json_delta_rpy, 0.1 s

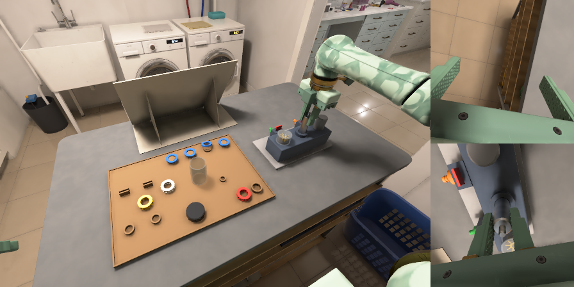R 498 -531 140, 0 -1 -100, -100 2 0, 23. L 476 363 80, 42 0 -91, 0 -100 0, 110. Base. Head -25 44. Camera 161 -34 526, 65 -30 -70, -42 -91 0

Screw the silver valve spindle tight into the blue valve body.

{"right": {"position": {"x": 0.2, "y": 0.4, "z": 0.0}, "grip": 0.13}}
